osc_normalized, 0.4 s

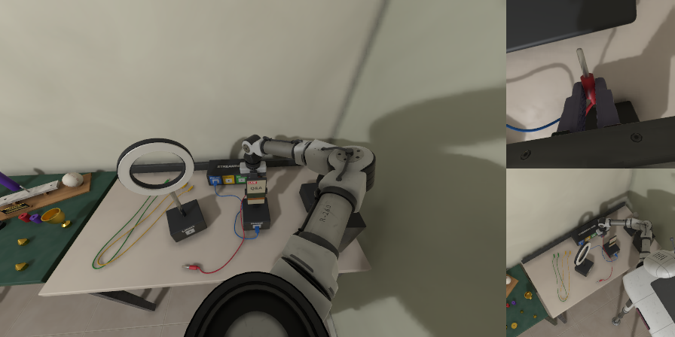R 775 25 70, -4 -1 -100, 11 -99 1, 13. Base. Camera 252 3 682, 72 3 -70, 4 -100 0

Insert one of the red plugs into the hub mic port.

[0.020, -0.052, -0.137, 0.014, 0.001, -0.015, 1.00, 0.000, 0.000, 0.000]
